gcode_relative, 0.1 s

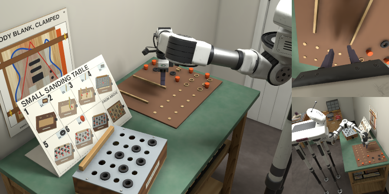R 715 -21 937, 0 1 -100, 51 -86 -1, 43. Base. Camera 19 1117 1758, 47 -68 -57, -82 -57 0

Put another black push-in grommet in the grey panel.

G91 G1 X6.4 Y-22.8 Z-2.4 A0.0 B-0.2 C0.9 S42.6
